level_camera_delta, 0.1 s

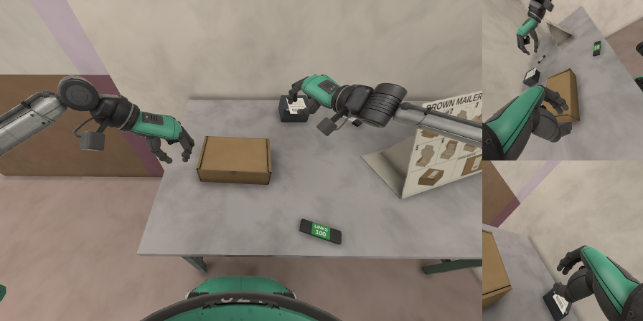R 164 309 454, -16 84 53, -52 -52 68, 23, tips 15 28 124, 24 66 125, 7 66 125, -10 40 66, -21 39 60. L -168 358 297, 0 100 0, -94 0 -34, 24, tips 15 -28 124, 24 -66 126, 6 -66 125, -10 -40 66, -21 -39 59. Base. Head 0 46. Camera 1321, 0 78 63, 100 0 0

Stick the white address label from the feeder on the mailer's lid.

R524493542519523514499t500500500i500500500m500500500r500501500l500500500 L500500500500500500501t500500500i500500500m500500500r500500501l500500500 B500500500
